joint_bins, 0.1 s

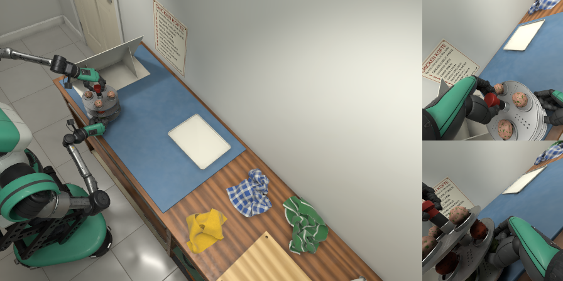R joints 46 16 -74 115 -34 -80 151, 501 109 66, 67 69 -27, 72 -70 0, 19, tips 15 22 124, 15 69 125, 6 44 70, -10 41 62, -21 40 57. L joints 142 57 -114 115 89 -60 37, 528 157 212, 8 3 -100, -93 37 -7, 17, tips 16 -35 123, 24 -67 125, 5 -67 125, -10 -43 56, -22 -42 51. Torso joints 206. Base. Camera 227 -820 1354, 42 31 -85, 74 -65 13

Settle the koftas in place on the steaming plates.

128 128 128 129 128 128 128 12 128 128 128 128 128 128 128 128 128 128 128 128 128 128 128 128 128 128 128 128 128 128 5 128 128 128 128 128 128 128 128 128 128 128 128 128 128 128 128 128 128 128
